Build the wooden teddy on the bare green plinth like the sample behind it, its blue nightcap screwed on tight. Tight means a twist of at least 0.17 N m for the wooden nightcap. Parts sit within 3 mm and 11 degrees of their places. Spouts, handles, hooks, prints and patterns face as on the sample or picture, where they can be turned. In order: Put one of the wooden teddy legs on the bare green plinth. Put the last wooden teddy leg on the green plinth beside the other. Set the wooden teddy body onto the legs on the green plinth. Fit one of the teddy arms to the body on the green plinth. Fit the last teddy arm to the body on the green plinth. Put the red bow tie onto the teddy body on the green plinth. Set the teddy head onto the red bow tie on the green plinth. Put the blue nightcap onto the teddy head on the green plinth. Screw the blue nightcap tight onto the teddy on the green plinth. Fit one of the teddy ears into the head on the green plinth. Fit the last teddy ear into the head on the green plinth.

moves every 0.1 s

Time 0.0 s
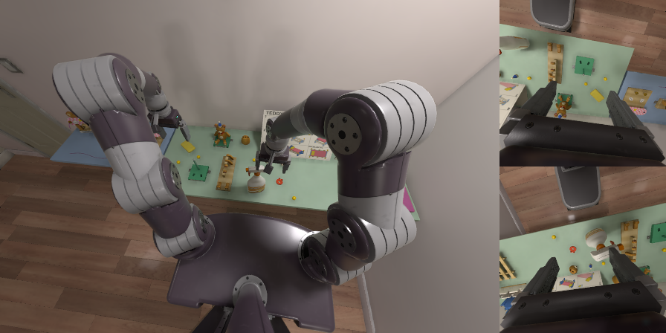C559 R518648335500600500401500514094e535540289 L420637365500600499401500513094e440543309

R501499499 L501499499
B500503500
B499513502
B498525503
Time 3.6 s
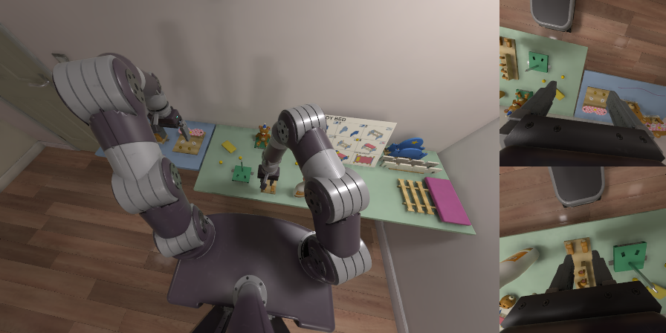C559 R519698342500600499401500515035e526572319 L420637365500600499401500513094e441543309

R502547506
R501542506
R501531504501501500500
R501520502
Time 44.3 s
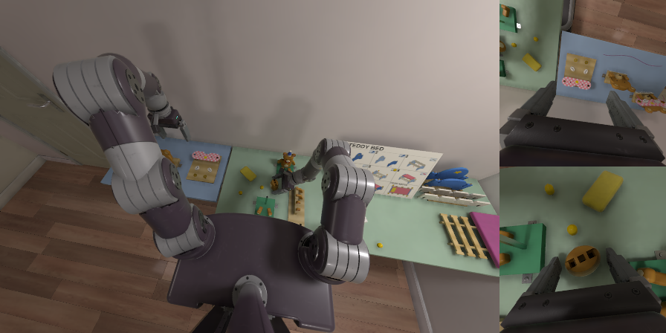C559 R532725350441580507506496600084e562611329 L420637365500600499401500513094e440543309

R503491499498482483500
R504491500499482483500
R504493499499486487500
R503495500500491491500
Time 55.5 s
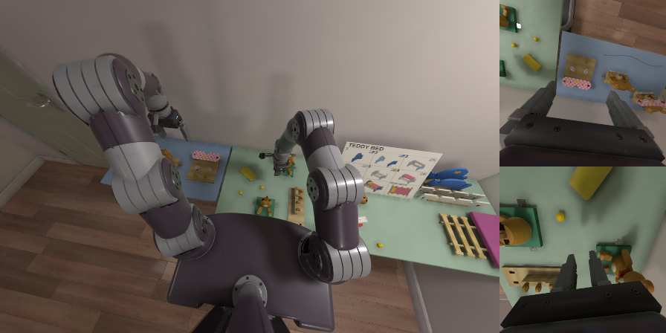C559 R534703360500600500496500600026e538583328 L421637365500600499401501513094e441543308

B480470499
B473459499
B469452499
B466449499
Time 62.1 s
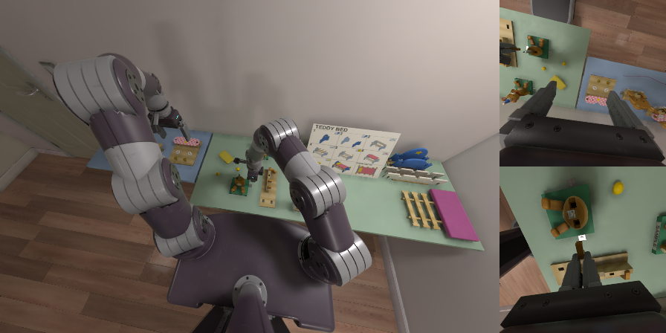C559 R502706351500600500516500599009e516586323 L420637365500600499401500513094e441543309

R499500499501500504500
R499500499501500509500
R499501500502500514500
R499501501503500519500
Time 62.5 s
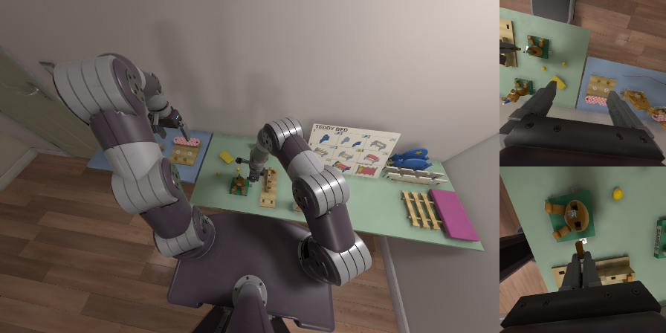C559 R502706351489599501516501599009e520586324 L420637365500600499401500513094e441543309

R499501501504500522500e533513486 Le500500501
R498499501505500525500
R498499500505500522500
R498498501504500516500
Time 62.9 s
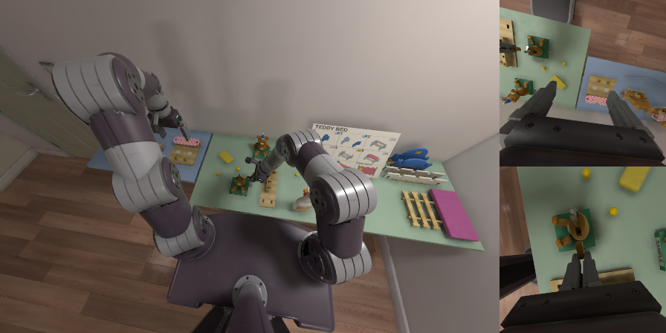C559 R501707352459591507517500599009e532592318 L420637365500600499401500513094e440543309

R499499500502500510500
hold
R500499499
hold
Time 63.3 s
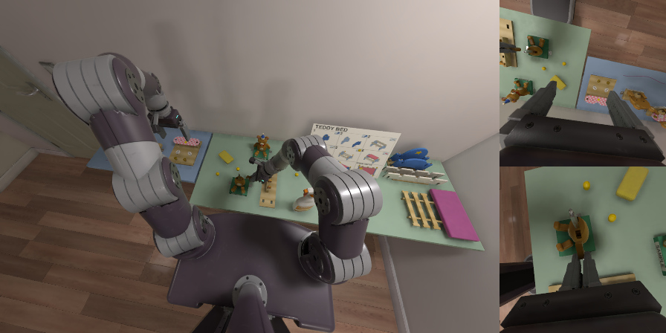C559 R500707352451587509517500599009e535594317 L420637365500600499401500513094e440543309

hold
R501499499
hold
hold
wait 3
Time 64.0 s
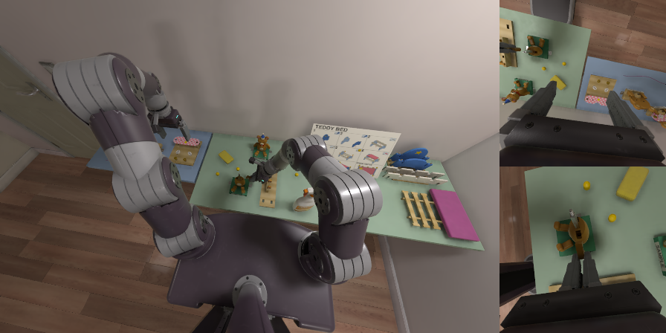C559 R500707352451587508517500599009e535594317 L420637365500600499401500513094e440543309

R500499499500500497500
R498499499499500493500
R496499499498500487500
R494499499497500483500
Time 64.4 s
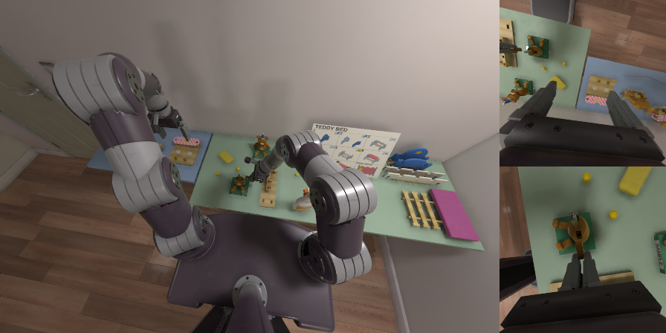C559 R499707352463593506516500599009e530592318 L420637365500600499401500513094e440543309

R493498500497500480500
R493498500497500479500
R492497499497500480500
R493496500498500481500
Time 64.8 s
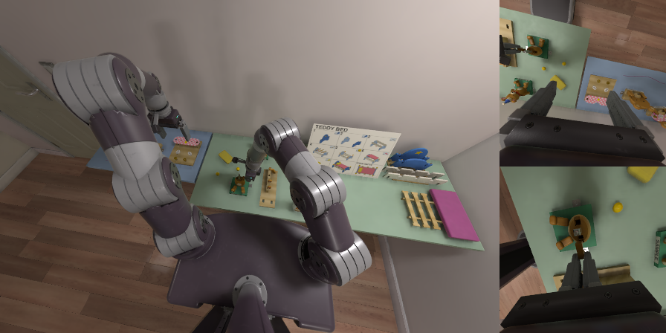C559 R496706352491600501516500599009e516586323 L420637365500600499401500513094e441543309

R496496501499500485500
R499497502499500489500
hold
hold
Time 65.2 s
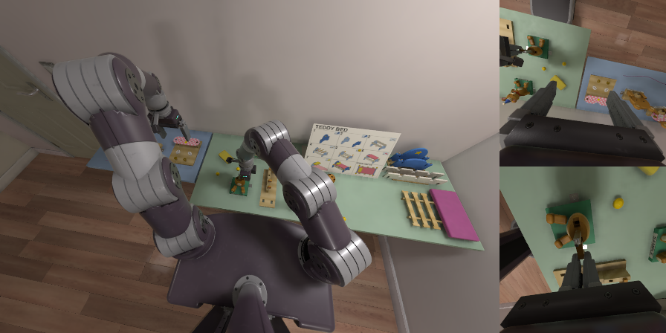C559 R495706353504600500515500599009e510588322 L420637365500600499401500513094e441543309

hold
hold
R500500499
R500501499
R501502500
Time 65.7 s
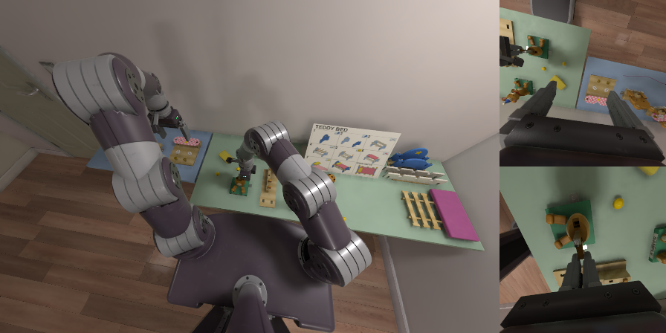C559 R495706353504600500516500599009e510588322 L420637365500600499401500513094e441543309

R501502500
R501502500
R501502499
R501503499
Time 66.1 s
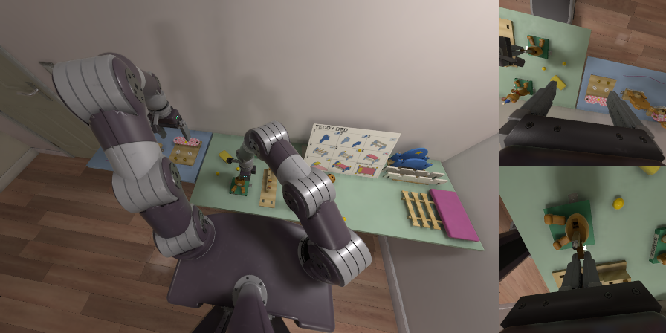C559 R495707353504600500516500599009e510589322 L420637365500600499401500513094e441543309

R501505498
R500506499501500499500
R500507499
R500505500
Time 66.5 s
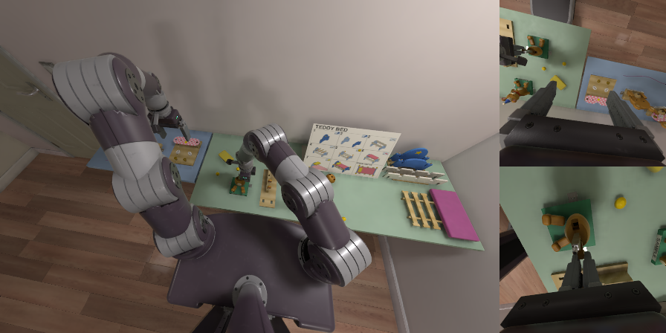C559 R495710353505600500516499599009e509592323 L420637365500600499401500513094e441543309

R501503499
hold
hold
hold
R501501499
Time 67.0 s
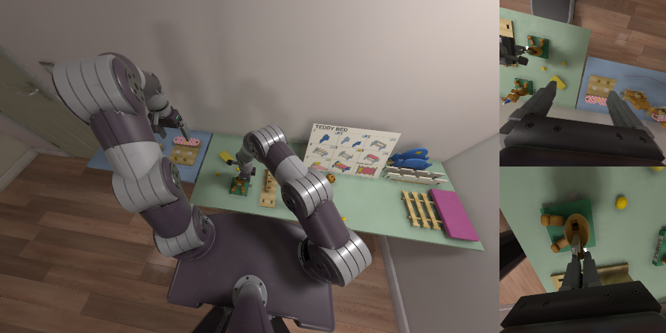C559 R495711353505600500516499599009e509592323 L420637365500600499401500513094e441543309

R501503499
R501505499
R500506499
R500505499
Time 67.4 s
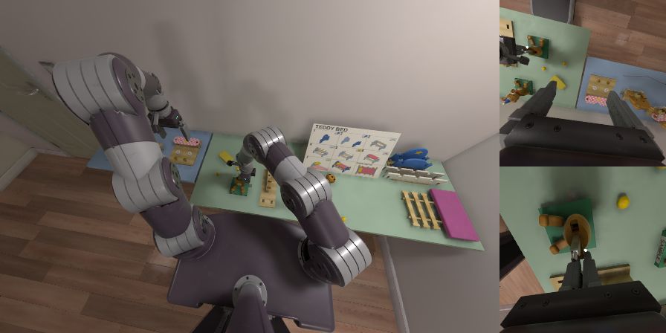C559 R495713353505600500516499599009e509594323 L420637365500600499401500513094e441543309

R501504499
hold
R501503499500500500517
hold
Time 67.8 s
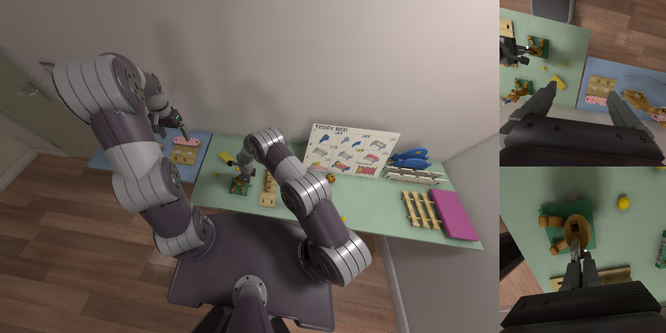C559 R495714353503600501516499599015e509595324 L420637365500600499401500513094e440543310

hold
R501499499500500499500
hold
R503493498
